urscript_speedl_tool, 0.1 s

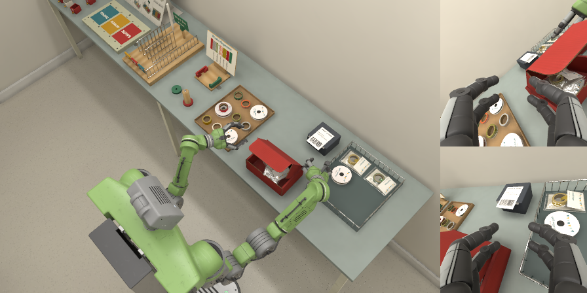R 292 1647 875, 14 61 78, 86 31 -40, 50, tips 18 -33 147, 18 33 147, -18 33 146, -18 -33 147. L -40 1558 1009, 88 30 36, 16 54 -83, 50, tips 19 33 147, 18 -33 146, -18 -33 147, -18 33 147. Base. Camera 1789, -8 85 52, 100 9 0

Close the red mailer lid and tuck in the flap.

speedl(in_tool([0.070, -0.071, 0.160, 0.24, -0.45, 0.13]), a=5) # right
rq_move(153) # right
set_thumb([0.000, 0.000, 0.000]) # right
set_index([0.000, 0.000, 0.000]) # right
set_middle([0.000, 0.000, 0.000]) # right
set_ring([0.000, 0.000, 0.000]) # right
speedl(in_tool([0.166, -0.007, 0.005, -0.26, -0.16, 0.65]), a=5) # left
rq_move(154) # left
set_thumb([0.000, 0.000, 0.000]) # left
set_index([0.000, 0.000, 0.000]) # left
set_middle([0.000, 0.000, 0.000]) # left
set_ring([0.000, 0.000, 0.000]) # left
set_base([0.000, 0.000, 0.00])
